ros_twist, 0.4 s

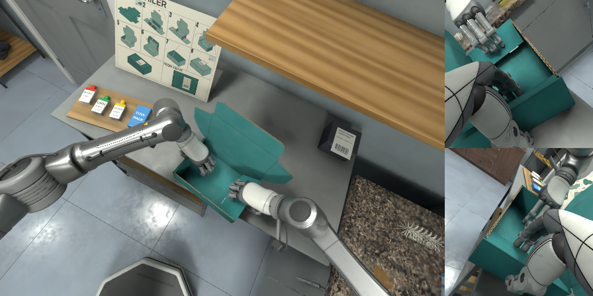R 600 -237 56, 3 8 -100, 32 94 9, 49, tips 13 19 134, 25 84 136, 6 85 136, -11 83 131. L 680 -45 18, 0 0 -100, 30 95 0, 62, tips 12 -12 134, 25 -90 135, 6 -90 135, -11 -90 131. Base. Camera 452 -132 738, 41 2 -91, 31 -94 12

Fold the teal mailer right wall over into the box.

right_twist: {linear: {x: -0.002, y: -0.006, z: -0.052}, angular: {x: -0.53, y: 0.18, z: 0.00}}
right_gripper: {position: 0.038}
right_thumb: {thumb_x: -0.001, thumb_y: 0.008, thumb_z: -0.002}
right_index: {index_x: 0.000, index_y: -0.014, index_z: -0.003}
right_middle: {middle_x: 0.000, middle_y: -0.006, middle_z: -0.003}
right_ring: {ring_x: 0.000, ring_y: -0.006, ring_z: 0.000}
left_twist: {linear: {x: 0.000, y: 0.001, z: 0.000}, angular: {x: 0.00, y: 0.00, z: 0.00}}
left_gripper: {position: 0.066}
left_thumb: {thumb_x: 0.000, thumb_y: 0.000, thumb_z: 0.000}
left_index: {index_x: -0.001, index_y: 0.003, index_z: -0.001}
left_middle: {middle_x: 0.000, middle_y: 0.000, middle_z: 0.000}
left_ring: {ring_x: 0.000, ring_y: 0.000, ring_z: 0.000}
cmd_vel: {linear: {x: 0.000, y: 0.000}, angular: {z: 0.000}}
